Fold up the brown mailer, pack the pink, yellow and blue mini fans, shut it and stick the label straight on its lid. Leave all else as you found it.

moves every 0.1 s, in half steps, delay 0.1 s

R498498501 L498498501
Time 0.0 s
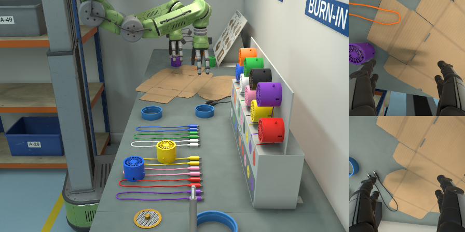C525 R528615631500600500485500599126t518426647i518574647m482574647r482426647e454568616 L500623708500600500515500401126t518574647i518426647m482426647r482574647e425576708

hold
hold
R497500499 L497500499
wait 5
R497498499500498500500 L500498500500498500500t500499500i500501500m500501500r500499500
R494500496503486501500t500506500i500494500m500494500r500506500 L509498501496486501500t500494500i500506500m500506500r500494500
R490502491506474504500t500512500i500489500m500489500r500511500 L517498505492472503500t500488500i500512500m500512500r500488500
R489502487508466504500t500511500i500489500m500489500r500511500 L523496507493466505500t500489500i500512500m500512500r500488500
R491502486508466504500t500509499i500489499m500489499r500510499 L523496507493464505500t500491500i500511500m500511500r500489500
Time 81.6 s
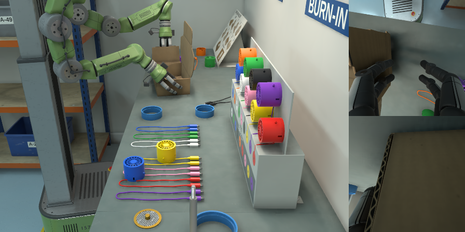C525 R501640628572569508489500599003t518484644i518503645m482503644r482484645e393599579 L487621705501597474486525596056t519536647i518464647m482464646r482536647e417579696

L521502433479500488500
L521518444478500486500
L520530453481500488500
L519530457490500489500
Ri500475485m500470480r500535478 L519524457496500489500m500497501
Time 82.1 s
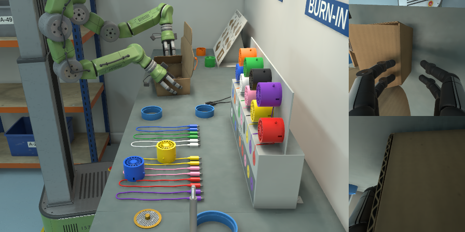C525 R501640628572569507490501599003t518484644i518503644m482503644r482484645e393599580 L493624690510591460489541590051t519536647i518469645m482466646r482536647e416585693

L516518456502500489500i500493502
L513514459507498491500i500492502m500499500
L506512468519498493500i500494501
L499510479528496496500
L497508486537494496500
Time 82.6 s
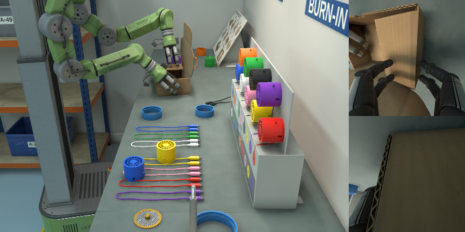C525 R501640628572569506490501600003t518484644i518503645m482503644r482485645e393599580 L497628681517593467492535593059t519536647i518462647m482464647r482536647e413589690

L499510490539494495500t500497500i500501500m500503500r500497500
L499512503538494493500t500492500i500509500m500508500r500492500
L496512514535494490500t500488500i500512500m500512500r500488500
L493510511528494482500t500495500m500510500
L492510503520496474500t500495500i500499500m500505500r500495500
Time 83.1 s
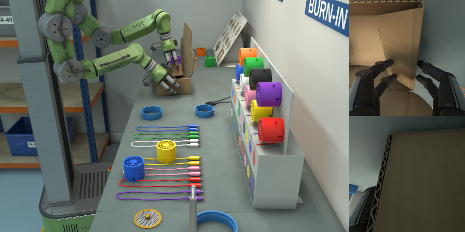C525 R501640628572569507490501600003t518484644i518503645m482504644r482485645e393599580 L497631682524597498487505599047t519527647i518464647m482472647r482528647e409591684

L491510499512498468500t500498499i500503499m500502499r500498499
L491512499507498466500t500494498i500508498m500506498r500493498
L487516500506500462500m500506498
Rt500521489i500476486m500470479 L485518501506500462500
L485520499504500463500t500496500i500508499m500504499r500495499
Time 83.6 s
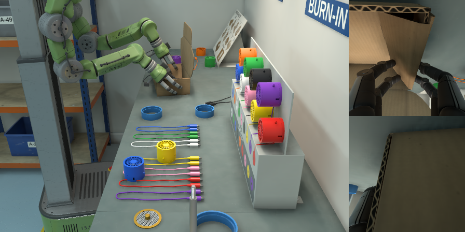C525 R501640628572569507490501599003t518484644i518503645m482504644r482485645e393599580 L496633683551586508486499599036t519521645i518470646m482480645r482521645e391596684

L487520498505500465500t500495500i500509499m500505499r500493499
L487520498504498469500t500494499i500509499m500507499r500492498
L489518500504494475500t500492498i500510498m500508498r500489497
L491514499501496485500t500492498m500507498
L495510498500498494500t500496499i500502500m500502500r500494498
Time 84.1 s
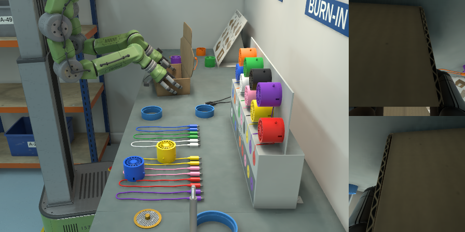C525 R501640628572569507490501599003t518484644i518503645m482504644r482485645e393599580 L494637683571569513483499598023t518517645i518478645m482486644r482517645e374598686

Lt500498500i500498501m500499501r500498500
Lt500499500i500497501m500498501r500499500
Lt500497499i500500501m500501500r500497499
L498506501t500488496i500515496m500513495r500484494
L498508505t500486495i500519494m500516493r500482493
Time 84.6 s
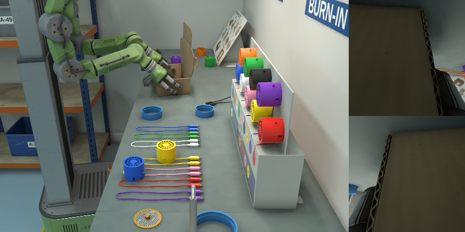C525 R501640628572569507490501599003t518484644i518503645m482504644r482485645e393599580 L493637683573568513482500598026t518518646i518475646m482485645r482517645e372598686

L496508508t500485494i500520493m500518492r500480492
L496510508t500486494i500520492m500520491
Lt500486494i500522492m500521491r500480491
Lt500486494i500523492m500522490r500480491
Lt500485493i500524491m500524489r500479490
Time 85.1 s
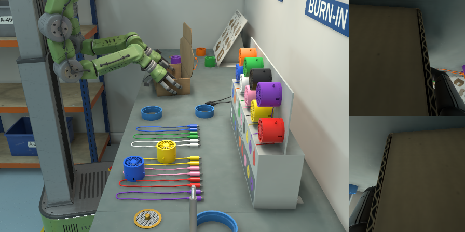C525 R501640628572569507490501599003t518484644i518503645m482504644r482485645e393599580 L493637684573567513483500598021t518514645i518478645m482486644r482514645e371598686

Lt500484493i500525490m500525488r500478490
Lt500487494i500521492m500521490r500481491
Rt501521489m499469478 L498510505t500495498i500508498m500508497r500493497
Lt500501501i500503500m500500501r500499501
L496510506t500490496i500519494m500516494r500485494
Lt500480491i500534485m500530485r500471485
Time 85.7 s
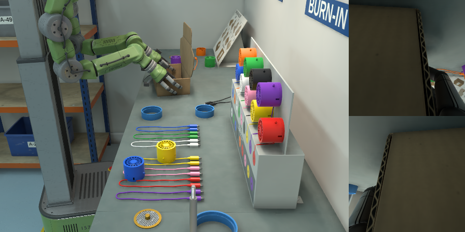C525 R501640628572569507490501599003t519484644i518503645m482504644r482485645e393599580 L493637684573567513483500598023t518514645i518476646m482484645r482514645e371598686

Lt500476487i500540479m500536479r500466479
L498510505r500467480
Li500538481
L497508503i500529485m500532482
Li500519491
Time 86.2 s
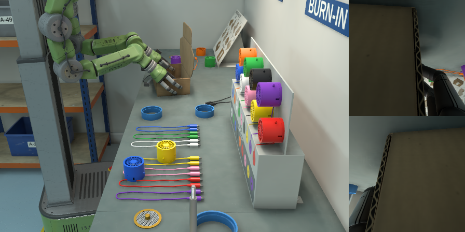C525 R501640628572569507489501599003t519484644i518503645m482504644r482485645e393599580 L493637685573567513482500598003t518509643i518490642m482490643r482508643e371598686

hold
Ri500477487
hold
Lt500485492i500517492m500525486r500476486
L498510501t500494498i500507498m500510496r500490496
L497514499t500501500i500499500m500500501r500500501
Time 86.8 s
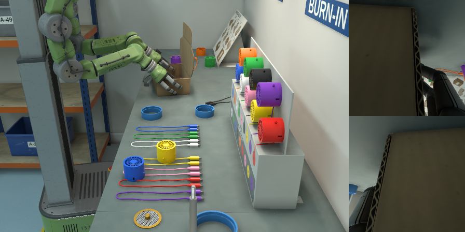C525 R501640628572569507489501599003t519484644i518503645m482504644r482485645e393599580 L493637685573567513483500598004t518509643i518489642m482489643r482508643e371598686

L497520499t500501500m500499500r500501500
L498524501t500499500i500501500m500501500r500499500
L498520501t500499499i500501500m500501499r500499499
L498524501t500501499i500498500m500499499r500501499
L500526500
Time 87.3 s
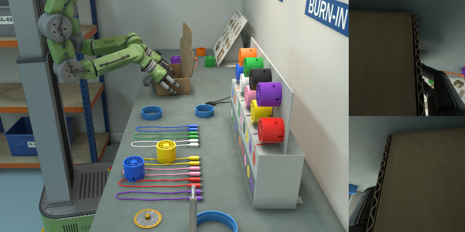C525 R501640628572569507489501599003t519484644i518503645m482504644r482485645e393599580 L493639685572568513482500598008t518511644i518488643m482487644r482511644e372598686

L501528502t500501500
Li500501500
L499526503i500502500
hold
L499524504
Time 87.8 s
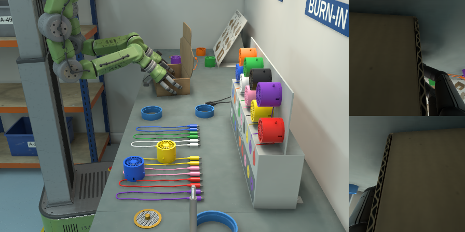C525 R501640628572569507490501599003t519484644i518503645m482504644r482485645e393599580 L493640684570570512483500598010t518513644i518487643m482486643r482512643e373599686

Lm500501500
hold
Rt500517492i500481490m500474483r500529483 Lt500501500i500499500m500500501r500501500
R500502500t500507497i500492497m500489495r500512495 L499518504t500510501i500490502m500491502r500511502
R501502496t500499500i500501500m500500501r500500501 L499510504t500513502i500487503m500488503r500514502
R500500494t500499500m500501500r500499500 L499504504t500511502i500488503m500488502r500513502
R501498491t500499500i500502500m500501500r500499500 L501496502t500507502i500492502m500492502
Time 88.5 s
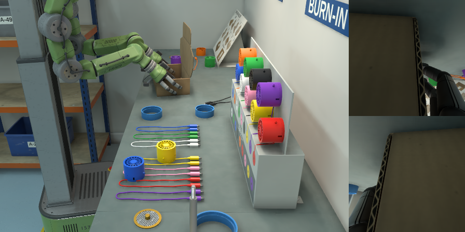C525 R501640628572569507490501599005t519483644i518504645m482505645r482483645e393599580 L493640684570571512483500598025t518521645i518481644m482480645r482520645e373599686

R501480491t500498500i500501499m500501499r500498499 L501478502r500504501
R500458494t500495501i500505500m500505500r500495500 L500458500
R499434498t500488501i500518501m500520500r500489501 L500434500
R498422501t500496501i500514501m500514501r500496501 L498422501t501502500i500497500m500498500r500503500
R498418501t500493501i500515501m500515501r500493501 L498420501t501508500i500492500m500492500r500508500
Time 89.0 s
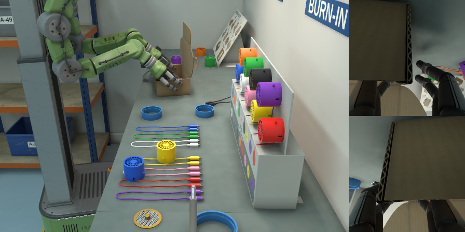C525 R501632626572568508489500599018t519477645i518511646m482512645r482478645e392598579 L493631685572568513482500598039t518528647i518473646m482473647r482527646e372598686

R501424502t500490501i500514501m500513501r500490501 L500426500t500513500i500487500m500487500r500513500
R500452500t500484501i500517501m500516501r500485501 L500452500t500516500i500483500m500483500r500517500
R500482500t500482500i500519500m500518500r500482500 L499482498t500514500i500485500m500484500r500515500
Rt500482500i500519500m500518500r500482500
Rt500489500r500488500 Li500495500m500495500r500505500
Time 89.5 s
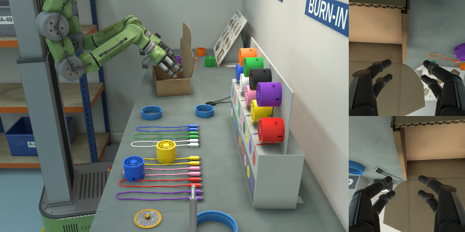C525 R501617626573568508489500599061t519459647i518536647m482536647r482462647e394597581 L493617685572568513482500598073t518545647i518456647m482456647r482544647e375597685

Rt500496500r500495500 L498500501
Rt500502500
Rt500503500
Rm500501500 L499502503
hold
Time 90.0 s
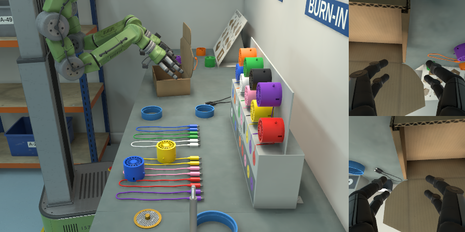C525 R501617627573568508489500599082t519450647i518549647m482548647r482451647e394597581 L493617685572568513482500598081t519548647i518452647m482451647r482549647e375597685

L498500501
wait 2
R500488477500506511500e515512514 L487492500507510508500e508512497
R501478453502510523500e515514514 L477484500512520517500e511506496
R503472442502514531500 L473478501515524520500
R505468441501514534500 L473478501515524520500
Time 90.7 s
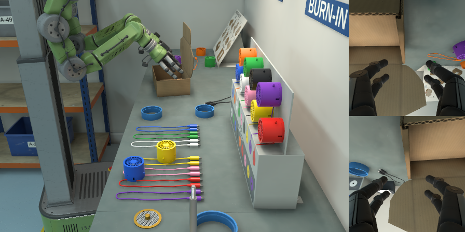C525 R501616622568573506492499600082t519451647i518549647m482549647r482451647e396598583 L490616685569572511489495599081t519548647i518452647m482451647r482549647e375598685

R504470439499516534500 L471482502515526520500
R504472439499516532500 L473480501513526519500
R508472438499518532500 L473480501513528519500
R514474438499518532500 L470480500511528519500
R524476436496518531500 L470480500511528519500
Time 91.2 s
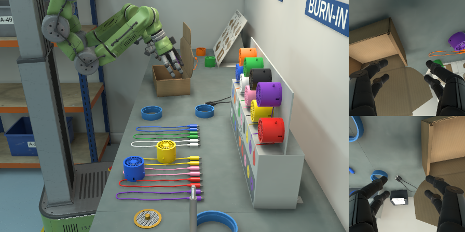C525 R502609606544590499506498600082t519451647i518549647m482549647r482451647e411593589 L483611685558581506515482597081t519548647i518452647m482451647r482549647e378595684

R529478433495520529500 L473480501510528518500
R526482423497522527500 L473482501510528518500
R516488414496526520500 L473480501510530516500
R494496405496526512500 L470480500508530516500
R471502400498526505500 L471480502508530516500
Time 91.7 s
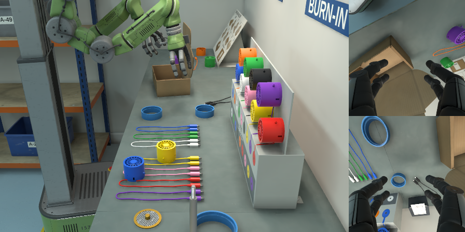C525 R508605587520597491525504597082t519451647i518549647m482549647r482451647e428581589 L476606685545589500542478588081t519548647i518451647m482451647r482549647e381590684

R458506398498526501500 L471480502506530517500
R456508399497526499500 L470480500505532515500
R457510401496526499500 L471480502505532515500
R459510402496526499500 L475482502503530514500
R459510400497526499500 L484488502501520510500
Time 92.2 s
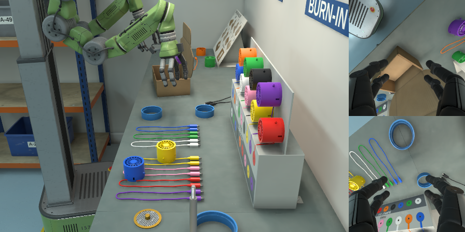C525 R499606561516598485546506588082t519451647i518549647m482549647r482451647e423582583 L468601685532595494567482572081t519548647i518451647m482451647r482549647e383583684

R459510400497524497500
R457508401497524497500
R457508403497526497500
R457508401497526497500
R457508401495524498500
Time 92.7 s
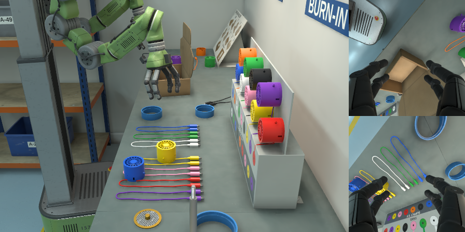C525 R489609535514597481565506576082t519451647i518549647m482549647r482451647e420585578 L466600685527596492574484565081t519548647i518451647m482451647r482549647e384579684

R457508401495524498500
R459508400497526497500
R459508400496526495500
R457508403496524495500
R457508403494524496500 L498500501
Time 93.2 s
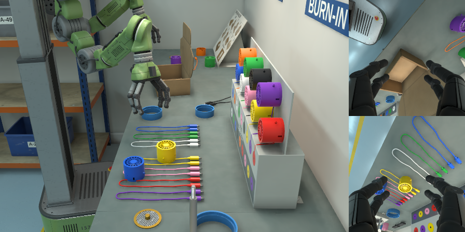C525 R478612508512596476581505559082t519451647i518549647m482549647r482451647e421587570 L466600685527596492574484565081t519548647i518451647m482451647r482549647e384579684

R457506403494526496500
R457508401496526495500
R459508402496524495500
R461506408496522495500
R465506417494522496500
